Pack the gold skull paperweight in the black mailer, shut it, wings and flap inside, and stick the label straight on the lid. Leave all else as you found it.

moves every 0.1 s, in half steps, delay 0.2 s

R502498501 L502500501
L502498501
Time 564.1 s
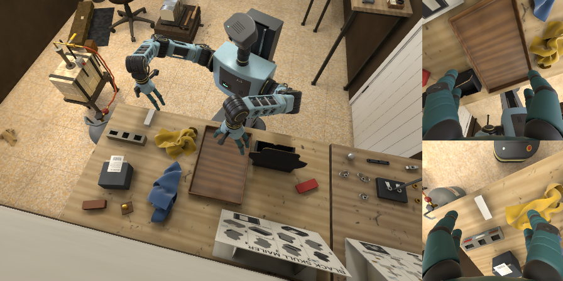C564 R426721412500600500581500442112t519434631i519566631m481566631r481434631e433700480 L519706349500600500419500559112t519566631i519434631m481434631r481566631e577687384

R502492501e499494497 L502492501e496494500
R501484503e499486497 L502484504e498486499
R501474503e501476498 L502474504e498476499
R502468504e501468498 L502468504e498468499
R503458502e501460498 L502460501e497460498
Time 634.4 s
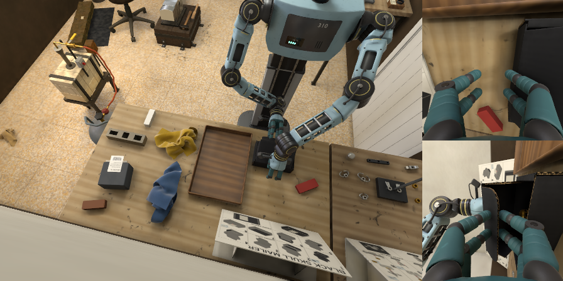C564 R574740368480489403498599489012t519491629i519519631m481518631r481491630e522706437 L569751331497598483521518596038t519528631i519474631m481473631r481527631e631666377

Lt500504500
hold
hold
Ri500507500m500506500 Lt500503500
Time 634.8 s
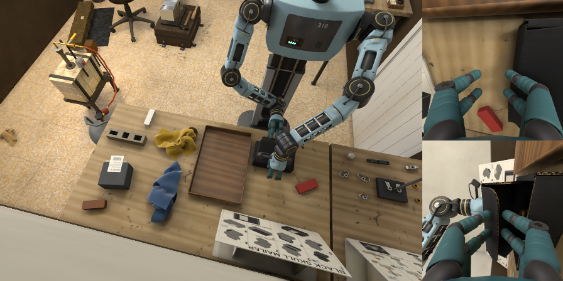C564 R574740368480489403498599489018t519491629i519525631m481524631r481491630e522706437 L569751331497598483521518596038t519528631i519474631m481473631r481527631e631666377

Ri500507501m500507501 Lr500507501
Ri500507501m500507501
Ri500506500m500507500 Lt500503501
hold
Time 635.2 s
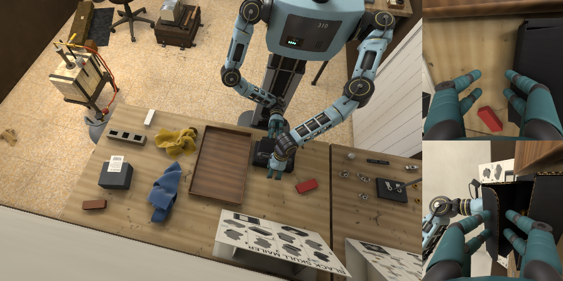C564 R574740368480489403498599489024t519491629i519531631m481530631r481491630e522706437 L569751331497598483521518596038t519527631i519474631m481473631r481527631e631666377

Rm500505500
Ri500502500m500503500
hold
hold
R499500497505502499500
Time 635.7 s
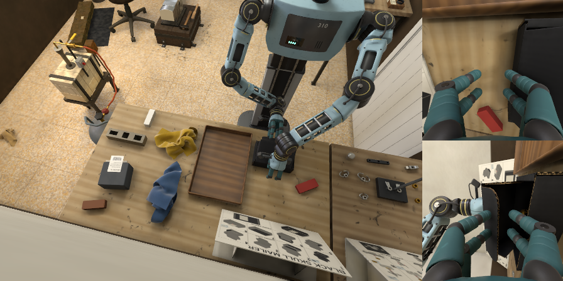C564 R574740368480489403498599489028t519491629i519535631m481535631r481491630e522706437 L569751331497598483521518596038t519527631i519474631m481473631r481527631e631666377

R499498495511502497500
R499498495521502496500
R500498493526500495500
R498498492532500493500 Lt500503500
R498498492535500492500
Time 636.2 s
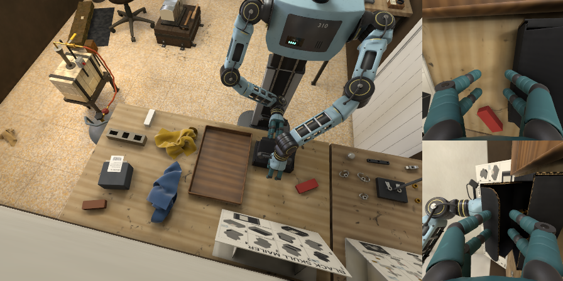C564 R574740368479500402500600500028t519491629i519536631m481536631r481491630e519705437 L569751331497598483521518596038t519527631i519474631m481473631r481527631e631666377

R497500494537502492500
R499502495537502492500
R499504495537500492500r500501500
R498506496537500492500
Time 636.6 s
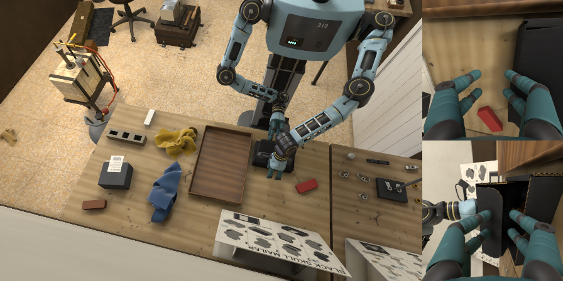C564 R573740367479522405506598521028t519491629i519536631m481536631r481490630e515704437 L569751331497598483521518596037t519527631i519474631m481473631r481527631e631666377

R499508497534500494500r500501500e487490490 Lr500508501
R500510500529500494500
R500512500524500495500
R500510500521500496500
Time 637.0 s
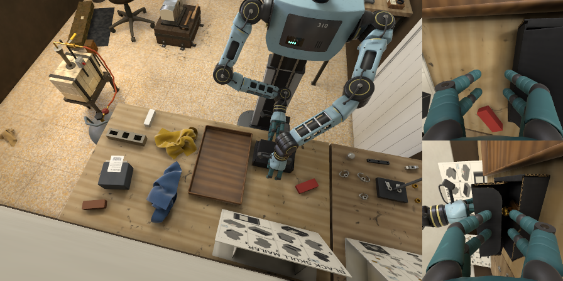C564 R573741367480540410509592539028t519491629i519536631m481536631r481491630e513702437 L569751331497598483521518596037t519527631i519474631m481473631r481527631e631666377

R500508500 Lr500508501
R500504500510500499500
R500502500r500498501 Lt500503501
hold
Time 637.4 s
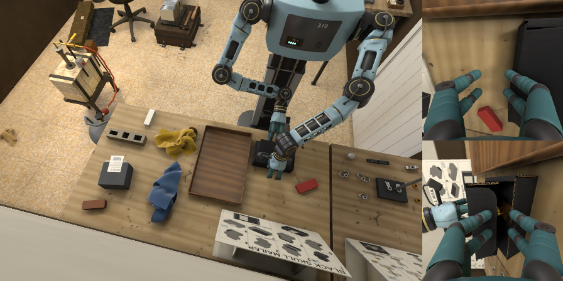C564 R574743368482550415511587548028t519491629i519536631m481536631r481492629e512702436 L569751331497598483521518596037t519527631i519474631m481473631r481527631e631666377

hold
L501502505495500501500
R500500500 L501500505487500502500
L502498508479500504500
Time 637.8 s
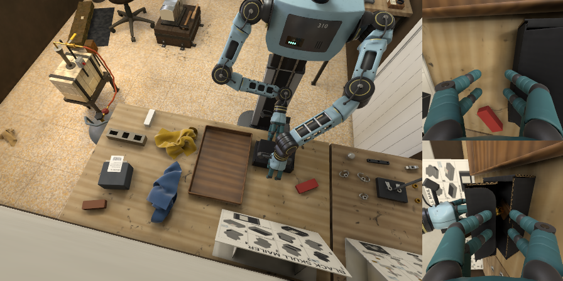C564 R574743368482551416511586550028t519491629i519536631m481536631r481492629e512702436 L569751331497598483521518596038t519527631i519474631m481473631r481527631e632666376

R501500503 L504498509474500505500t500502500
R500504504 L503498511473500507500
R501508505 L503498511473500507500
R501512505 L503498511473500507500
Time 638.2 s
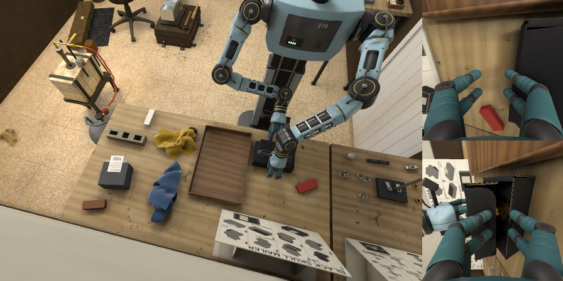C564 R574744368482551416511586550028t519491629i519536631m481536631r481492629e512702437 L569749331494595468520532592038t519527631i519474631m481473631r481528631e636663374

R501512505 L503498511473500507500
R501514505 L503500511473500507500
R501516505 L501500510475500506500
R502518504 L502502508475500506500
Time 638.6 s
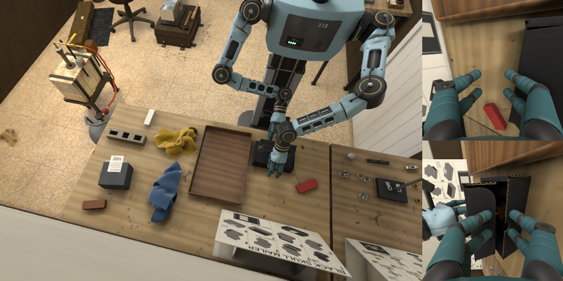C564 R574746369482551416511586550028t519492629i519536631m481536631r481492629e512702437 L569748332491589455519546587037t519527631i519474631m481473631r481527631e639660373

R501518503 L502502508475500506500
R501516503 L502502508476500505500
R501514503 L502504508479500504500r500507501
L503506506484500504500
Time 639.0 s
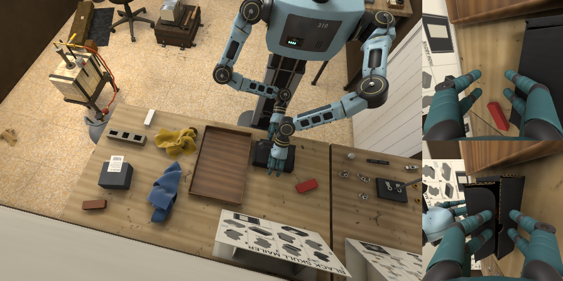C564 R574749370482551416511586550028t519492629i519536631m481536631r481492629e513703438 L569747333488581443517559579037t519527631i519474631m481473631r481527631e639660373

R500504500 L501506505
hold
hold
hold
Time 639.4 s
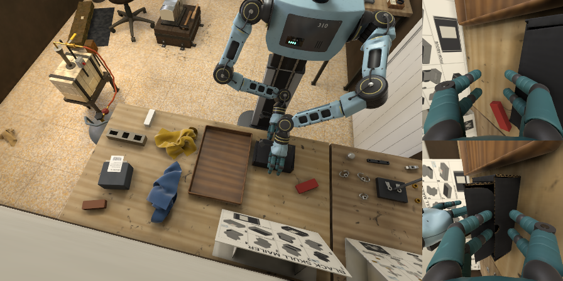C564 R574750370482551416511586550027t519492628i519536631m481536631r481493629e514703438 L570746333486576437517565574037t519527631i519474631m481473631r481527631e640660373

R500500500497502501500 L502508504492500502500
R500500500495502501500 L501506505488500505500
R499500502492500502500 L502506508481500505500
R499500502489500503500 L502506508476500505500
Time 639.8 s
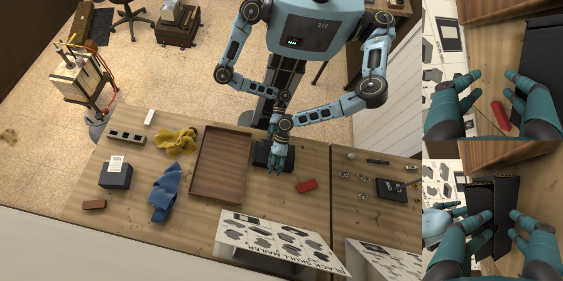C564 R574750371481550415511587549027t519492628i519536631m481536631r481493629e514704438 L570745333486574434516568572038t519527631i519474631m481473631r481528631e640661373

R500500504487500502500 L503504511475500506500
R501500505487500502500 L504504514478500506500t500502500
R503500506489500503500 L506500522r500506500
R502500508489500503500 L508496530495500501500
